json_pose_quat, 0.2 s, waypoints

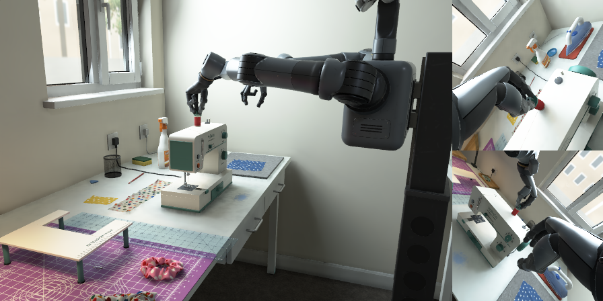R 586 -250 380, 16 8 -98, 86 48 18, 39, tips 17 19 124, 26 74 125, 6 75 125, -13 40 67. L 748 -63 353, 2 2 -100, -96 28 -1, 5, tips 17 -36 123, 25 -58 125, 6 -56 125, -14 -42 56. Base. Camera -89 1225 549, 47 -85 -23, -88 -48 1
{"right": {"position": [0.586, -0.250, 0.380], "rotation": [0.049, 0.502, 0.860, 0.077], "gripper": 0.039, "thumb": [0.017, 0.019, 0.124], "index": [0.026, 0.074, 0.125], "middle": [0.006, 0.075, 0.125], "ring": [-0.013, 0.040, 0.067]}, "left": {"position": [0.748, -0.063, 0.353], "rotation": [0.012, -0.600, 0.800, 0.003], "gripper": 0.005, "thumb": [0.017, -0.036, 0.123], "index": [0.025, -0.058, 0.125], "middle": [0.006, -0.056, 0.125], "ring": [-0.014, -0.042, 0.056]}, "base": [0.000, 0.000, 0.000]}

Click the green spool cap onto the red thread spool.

{"right": {"position": [0.588, -0.250, 0.378], "rotation": [0.048, 0.502, 0.860, 0.077], "middle": [0.006, 0.074, 0.125]}, "left": {"position": [0.748, -0.063, 0.339], "rotation": [0.008, -0.600, 0.800, 0.008], "gripper": 0.000, "thumb": [0.019, -0.054, 0.117], "index": [0.024, -0.049, 0.122], "middle": [0.006, -0.048, 0.121], "ring": [-0.013, -0.042, 0.057]}}
